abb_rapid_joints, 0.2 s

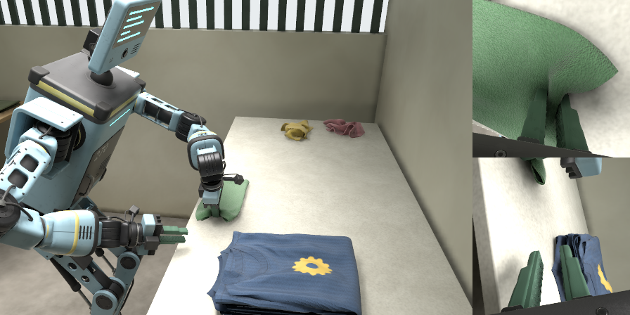R joints 95 85 -114 134 -60 -33 42, 435 -276 852, 85 46 -26, 30 0 95, 20. L joints 102 -14 -83 59 63 -105 70, 501 -84 819, 3 27 -96, 0 -96 -27, 12. Torso joints 383. Base. Camera 710 -1223 1540, -11 90 -41, 99 13 0
T_ROB_R: MoveAbsJ [94.7,85.2,-114.2,134.0,-59.9,-32.9,42.0], vmax, fine, tool0;
T_ROB_R: g_MoveTo 20.3;
T_ROB_L: MoveAbsJ [101.7,-13.9,-82.9,58.9,63.4,-105.0,70.4], vmax, fine, tool0;
T_ROB_L: g_MoveTo 11.6;
Set_torso [383.1];
Set_base [0.0,0.0,0.0];

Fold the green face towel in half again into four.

T_ROB_R: MoveAbsJ [94.7,85.2,-114.2,133.9,-59.9,-32.9,42.0], vmax, fine, tool0;
T_ROB_L: MoveAbsJ [101.6,-14.1,-83.0,58.3,63.4,-105.0,70.1], vmax, fine, tool0;
T_ROB_L: g_MoveTo 6.1;
Set_base [0.0,0.2,0.0];
